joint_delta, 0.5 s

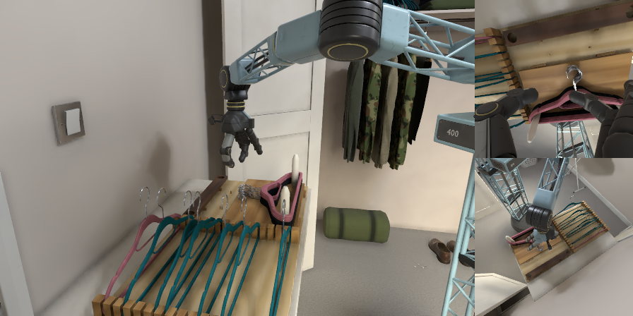R joints -5 75 -72 89 75 75 54, 682 -408 188, 1 5 -100, -67 -74 -4, 55, tips 0 -40 164, 30 124 157, 0 38 165, -30 125 157. Torso joints 636. Base. Camera 948 653 541, -23 -93 -30, -97 25 -1

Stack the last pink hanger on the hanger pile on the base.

R378445484552582421499499t500500500i500500500m500500500r500500500 B500500500
